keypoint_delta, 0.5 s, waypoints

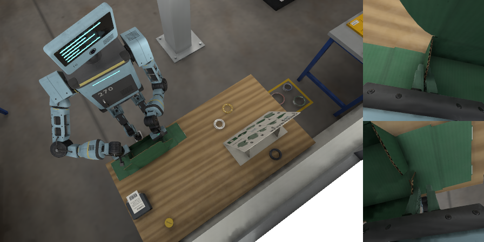R -483 1380 306, 0 100 1, -86 0 -52, 14. L -222 1406 394, 34 78 -52, -85 1 -53, 2. Base. Camera 1435, -7 93 37, 100 7 0

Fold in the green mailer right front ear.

R555502541503500502495500497 L499503501505498500497498495 B500500500
